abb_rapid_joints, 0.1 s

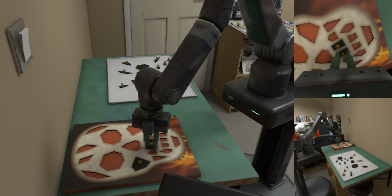R joints -8 55 81 0 44 -37, 601 11 30, 0 0 -100, -71 71 0, 18. Torso joints 465. Base. Camera 911 547 571, -41 -75 -51, -88 48 0
MoveAbsJ [-8.0,55.4,81.2,0.0,43.6,-36.9], vmax, fine, tool0;
g_MoveTo 17.6;
Set_torso [465.1];
Set_base [0.0,0.0,0.0];

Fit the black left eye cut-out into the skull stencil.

MoveAbsJ [-8.0,55.1,81.2,0.0,43.9,-36.9], vmax, fine, tool0;
Set_base [0.0,0.2,0.0];
